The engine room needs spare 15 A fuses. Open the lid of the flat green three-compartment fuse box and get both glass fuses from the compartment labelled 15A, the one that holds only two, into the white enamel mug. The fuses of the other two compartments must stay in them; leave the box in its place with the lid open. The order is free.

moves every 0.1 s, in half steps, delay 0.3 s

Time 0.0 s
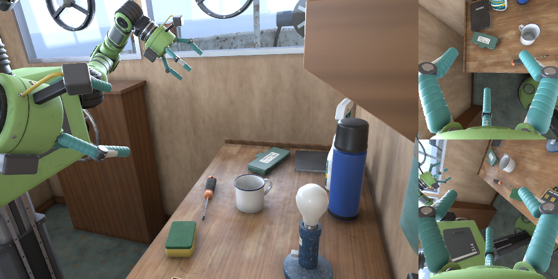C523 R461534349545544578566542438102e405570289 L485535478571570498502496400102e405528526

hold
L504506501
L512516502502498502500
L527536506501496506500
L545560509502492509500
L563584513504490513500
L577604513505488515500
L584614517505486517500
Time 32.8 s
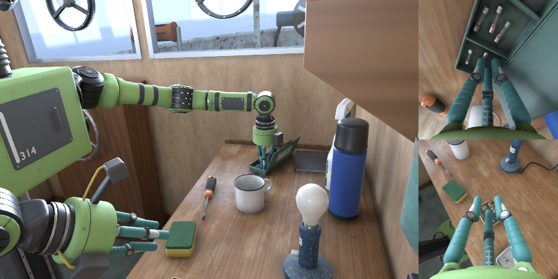C523 R473580345563557552577459451025e381579287 L542625480500600500598500520014e473562490

L489460512
L490466510
L494478509
hold
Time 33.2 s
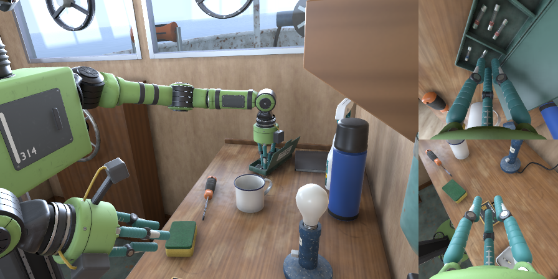C523 R473580345563557552577459451025e381579287 L542622480500600500598500520014e473560491

hold
hold
hold
L500510502500500500505
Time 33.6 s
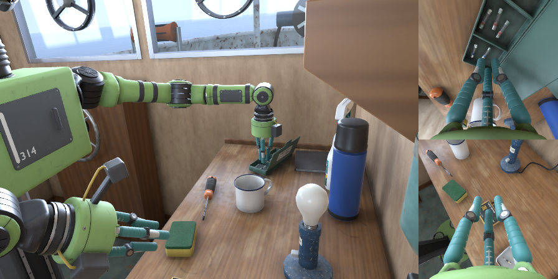C523 R473580345563557552577459451025e381579287 L541618482500600500598500520014e472558493

L500522502
L500536502
L500540502
L500540500
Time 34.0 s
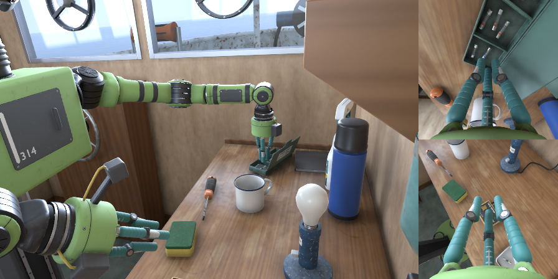C523 R473580345563557552577459451025e381579287 L541618482500600500598500520016e472558493

L500536500
L500526500
hold
hold
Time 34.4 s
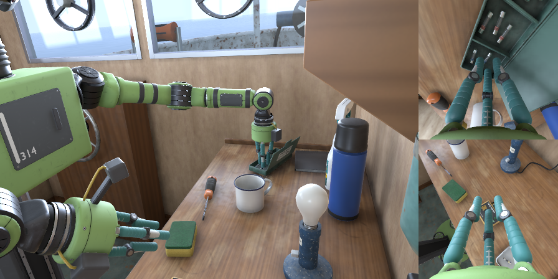C523 R473580345563557552577459451025e381579287 L541623482500600500598500520019e472560492

hold
hold
L500500500500500500492
hold
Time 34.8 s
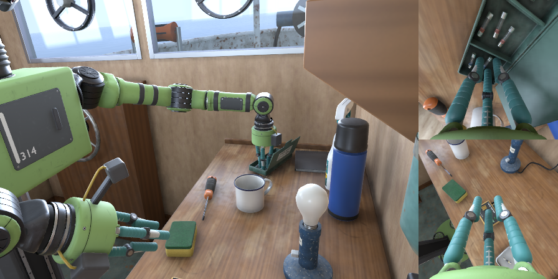C523 R473580345563557552577459451025e381579287 L541626482500600500598500520019e472562491

hold
hold
hold
hold
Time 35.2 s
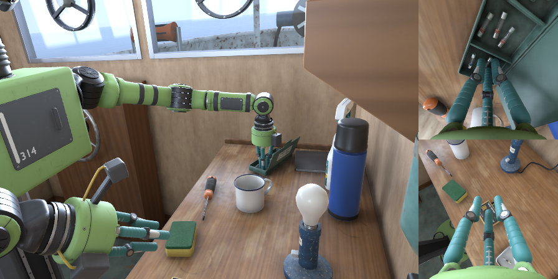C523 R473580345563557552577459451025e381579287 L541626482500600500598500520012e472562491

hold
hold
L500498500
L500488500
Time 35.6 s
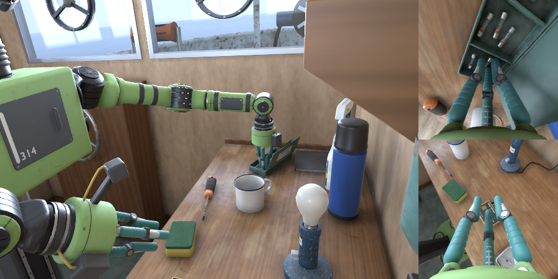C523 R473580345563557552577459451025e381579287 L541626482500600500598500520012e472562491

L500474498
L497452493501500496500
L493436482502500492500
L483420462504500482500
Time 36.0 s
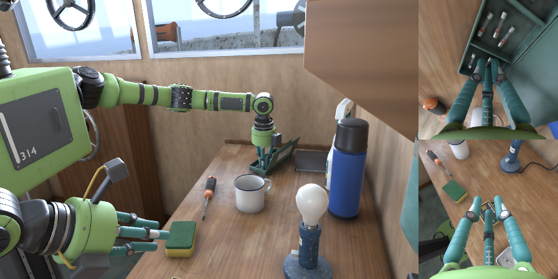C523 R473580345563557552577459451025e381579287 L541626482500600500598500520012e472561491

L474414438504500472500
L463414413504506468500
L454418395504512470500
L449434378502522478500
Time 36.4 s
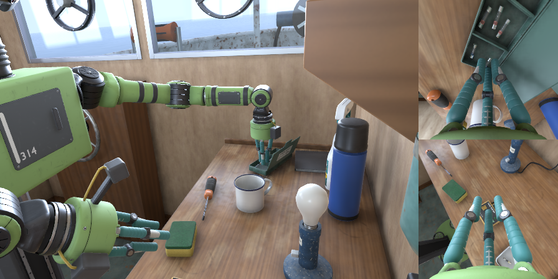C523 R473580345563557552577459451025e381579287 L540618480503600501598497520012e470559495

L447454367502530488500
L447472359501538496500e524506472
L447484357502544502500e535512456
L448492361501544506500e539514447
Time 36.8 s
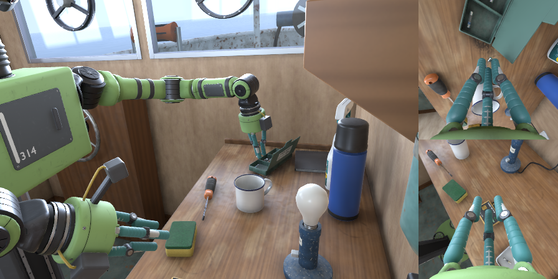C523 R473580345563557552577459451025e381579287 L534605466519598502597481515012e465556502

L452494372503542507500
L461496398501534506500
L472498427501526504500
L482498456
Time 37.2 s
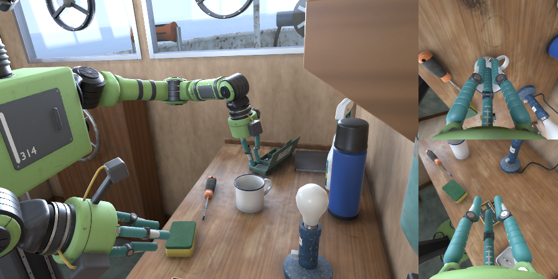C523 R473580345563557552577459451025e381579287 L526602445520598499598480496012e469557497

hold
hold
hold
hold
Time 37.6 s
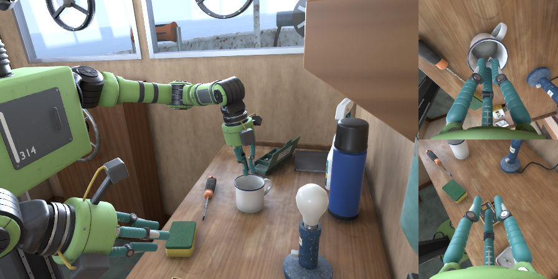C523 R473580345563557552577459451025e381579287 L521601432518598497596482480012e473559491

hold
L502508500501500504500
L504518501502500511500
L506538499504500521500
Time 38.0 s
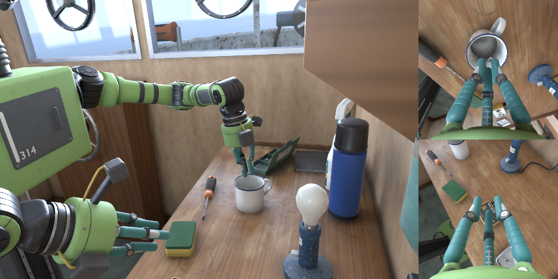C523 R473580345563557552577459451025e381579287 L520601431517598497596482479012e473559490

L508558500505500527500
L506580499505500527500
L504594499504500521500
L502592498
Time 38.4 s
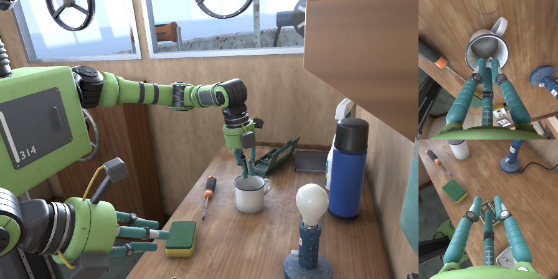C523 R473580345563557552577459451025e381579287 L521603431513599498597486479012e474560488

L500582500
L500566500
L500550500
L500532500
